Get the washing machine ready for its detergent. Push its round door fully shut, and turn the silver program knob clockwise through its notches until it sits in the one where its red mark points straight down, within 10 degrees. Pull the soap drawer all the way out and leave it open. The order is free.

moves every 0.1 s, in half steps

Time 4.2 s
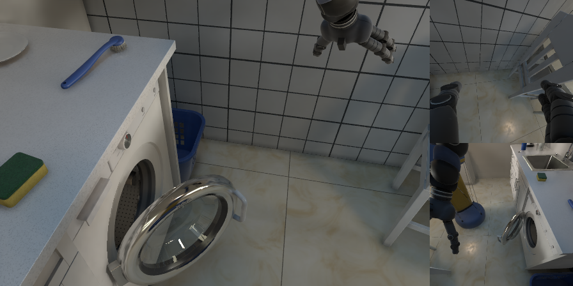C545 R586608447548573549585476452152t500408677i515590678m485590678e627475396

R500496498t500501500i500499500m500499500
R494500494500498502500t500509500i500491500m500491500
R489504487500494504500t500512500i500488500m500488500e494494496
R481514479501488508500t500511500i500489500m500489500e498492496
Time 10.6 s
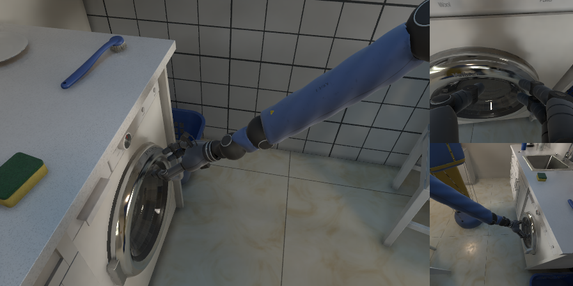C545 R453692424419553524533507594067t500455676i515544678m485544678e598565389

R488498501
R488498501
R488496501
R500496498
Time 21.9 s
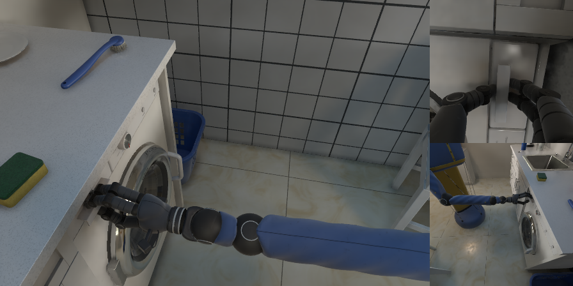C545 R426659360402499521501400499018t500482674i515522677m485522677e618650320

R537502491
R551502488
R569502485
R584504482t500514494
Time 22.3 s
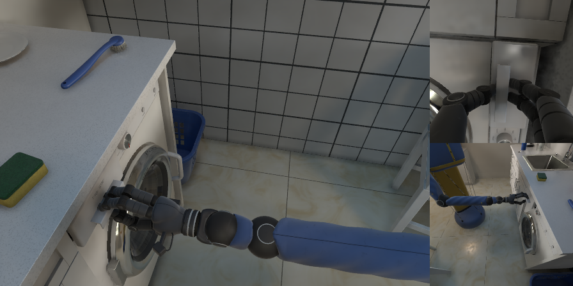C545 R436659358402499521501400499017t500482675i515521677m485521677e629653319

R592504479
R596504479
R598504479
R596502479
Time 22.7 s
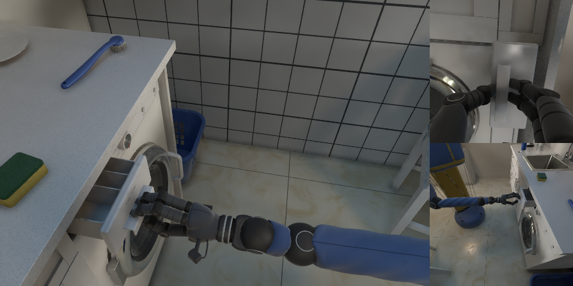C545 R455659354402499521501400500017t500482675i515521677m485521677e648657317

R588502480
R575502483e578500500
R559504488e562498502
R545502491e546498499
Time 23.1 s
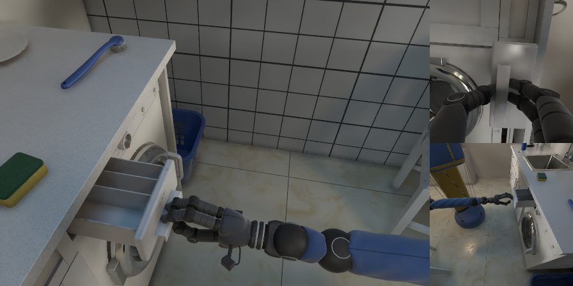C545 R470659350402499521501400500017t500482675i515521677m485521677e664658316

R529502494500500498500
R518502495
R510504499
hold
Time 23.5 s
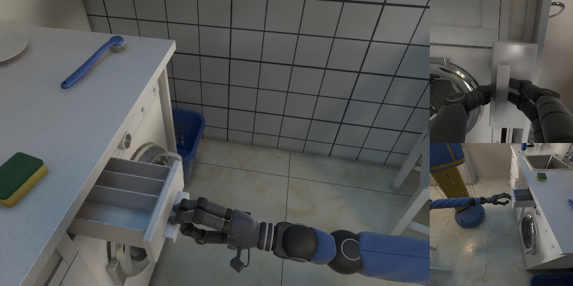C545 R475659349402499521501400500017t500482675i515521678m485521677e668658315

hold
R506504498t500507497i500493498m500493498
R506506498t500501500i500499500m500499500
R506508500t500498500i500501500m500501500
Rt500497500i500502500m500502500
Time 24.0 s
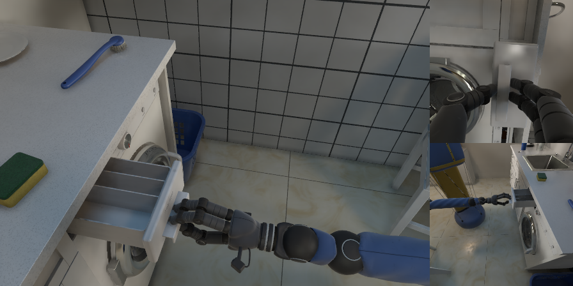C545 R475660349402500521500400500022t500481675i515525679m485525679e668658315

R504504500t500496500i500502499m500502499
R506502498t500490501i500505499m500506499
R514500497t500482501i500515499m500515499
R527498494t500479501i500522499m500522499
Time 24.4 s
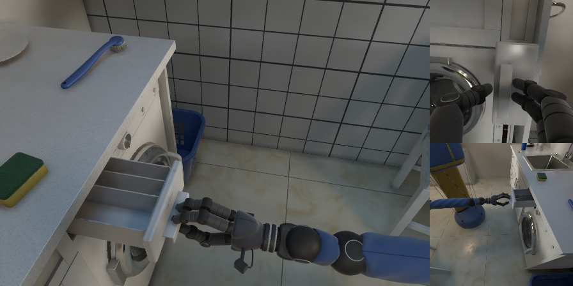C545 R477661349402500521500400500046t500467676i515535678m485535678e670658315

R549494487500500498500i500515500m500515500
R568488481499498492500t500491500i500506500m500505500
R569474483495496480500i500499500
R557460486494494471500
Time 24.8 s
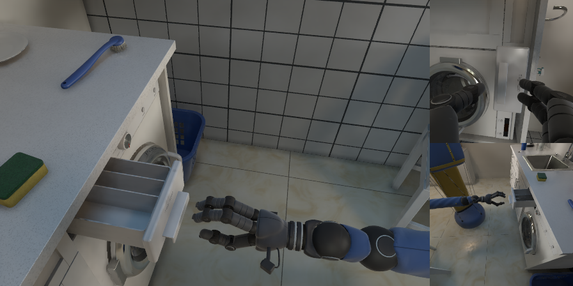C545 R491657346402510519490401502068t500455677i515545678m485545678e683656316

R543460487494492470500
R533466488496494472500
R521474493498496478500
R512482495497496486500
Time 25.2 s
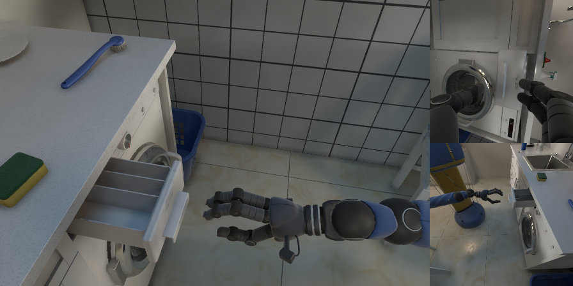C545 R497652345405527516474404504067t500455677i515545678m485544678e688650326

R504490496
hold
R500498498500500498500
hold
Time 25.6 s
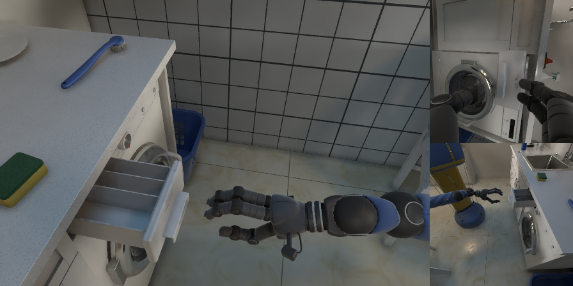C545 R498651345406530514471405505067t500455677i515545678m485544678e689649328

hold
hold
hold
hold
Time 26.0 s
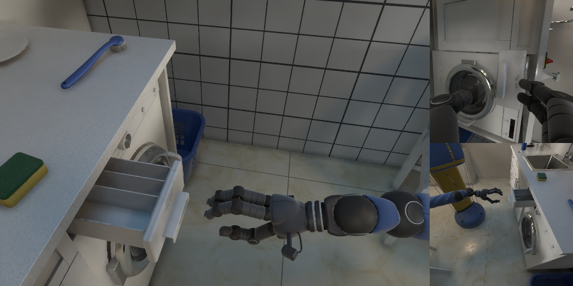C545 R498651345406530514470405505067t500455677i515545678m485544678e689649329

hold
hold
hold
hold
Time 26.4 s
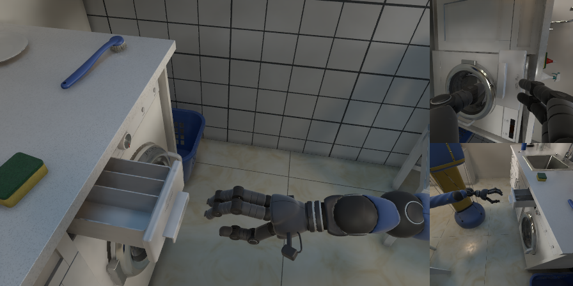C545 R498651345406530514470405505067t500455677i515545678m485544678e689649329

done
